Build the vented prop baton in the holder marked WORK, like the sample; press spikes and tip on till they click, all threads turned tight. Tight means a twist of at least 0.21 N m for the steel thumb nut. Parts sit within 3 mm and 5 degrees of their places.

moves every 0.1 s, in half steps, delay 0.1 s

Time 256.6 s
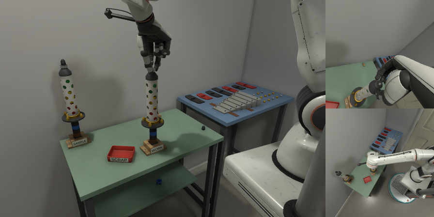C525 R488559458501600501530498595028t511542675i534589677m509594678r486558585l469558576e573477378

R505496496500476503500t508499501i500503501r500498504l500498505
R503498497t506499501r499500503l500499505
Rt504499501r500500503l500500503
Ri500501500r500500503l501500503
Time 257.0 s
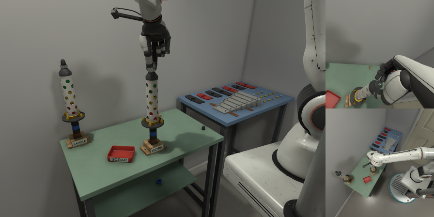C525 R488558457500600501508499600030t519541676i534591678m509593678r486556589l469556582e580474375

Rr500500503
hold
R504500499r500501502
Rr500501501
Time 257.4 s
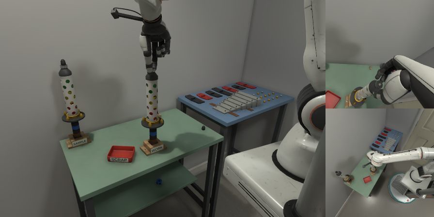C525 R488559457500600501508499600031t521540677i534592678m509593678r486556593l470556585e580474375

hold
R503498500
hold
Rt501503500i500498500m500498500
R503498500500502500500t501505500i500496500m500495500
R503498500500504500500t501505500i500496500
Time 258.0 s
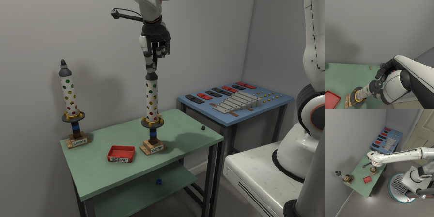C525 R488559457500600501509499600029t521541677i534591678m509592678r486557594l470556585e580474375

R502498499500506500500t500505500i500496500m500495500
R502498499500506500500t500499500i500496500m500501500
R502498499500506500500t500499500i500496501
R503500500500508500500i500495500
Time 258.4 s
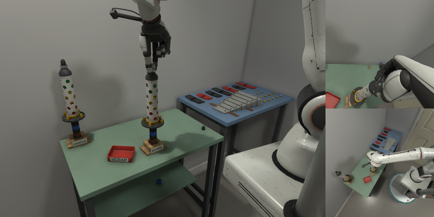C525 R488559457500600501513499599024t521544677i534586678m509591678r486557594l470556585e579475376

R503498500500516500500i500495500
R504498499500524500500i500493500
R503498497500526500500
R502500499500526500500t501515496i498494497m500493497r500500498l500500499
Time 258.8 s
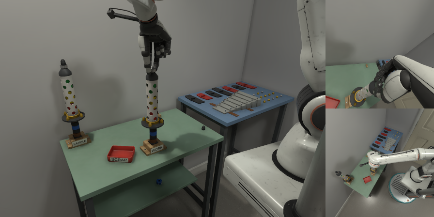C525 R488559457500600501526499597022t521543677i534581679m509591678r486557594l470556585e575476377

R502498499500528500500t503529491i497490495m499487495r500500496l500500496
R502500499500528500500t504539484i496486492m499482492r500500496l501500496
R503498500500528500500t503534486i497488494m499481492r500500496l501501496
R503498500500528500500t501531487i498490496m499479491r500500496l501501496
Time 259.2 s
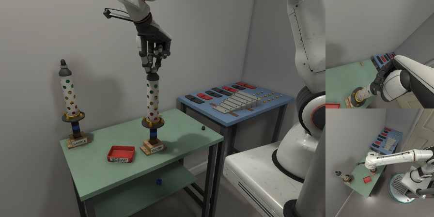C525 R487559457500600501545499589009t524552675i532573675m508592678r486557590l470556581e570478379

R503498500500528500500i499494498m499477490r500500496
R503498500500526500500m500476490r499501496l500501497
R503498497499526498500t503523490i498488495m500491497r499501496l500501497
R502498496499528498500t504519492i497485495r500501496l500501497
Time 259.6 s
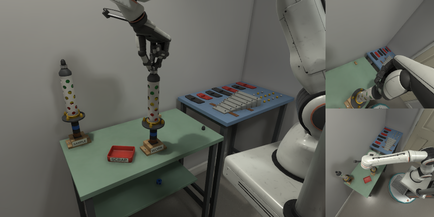C525 R488559458501600502563498578000t521565670i532576676m508577673r486557585l470557577e564481382

R502498496500528500500t504519492m499493498r500501496l500501497
R502500496498528501500t504520492i497483494m500491497l500501497
R503500495498528501500t504521491i497482493m500490496r499502498l500501498
R503500495499524498500i497482493m500490496l500501499
